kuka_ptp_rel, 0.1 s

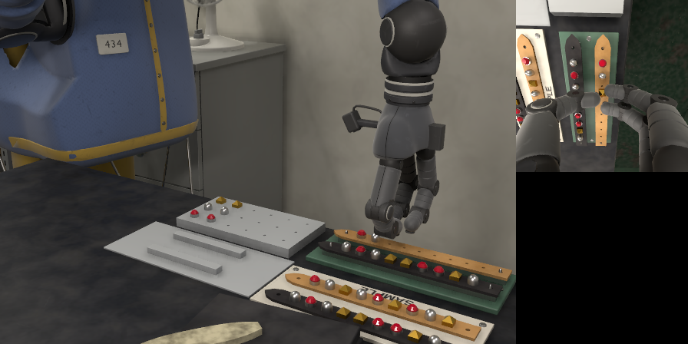R joints 115 18 -123 81 -69 27 52, 898 -108 43, 0 0 -100, -14 99 0, 3, tips 0 -14 158, 15 13 161, -15 9 159. Torso joints 444. Base. Camera 1312 -801 396, -66 68 -32, 72 70 0

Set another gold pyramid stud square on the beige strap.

PTP_REL {A1 -0.28, A2 0.15, A3 0.15, A4 0.17, A5 0.04, A6 -0.27, A7 0.59}
GRIP(0.1)
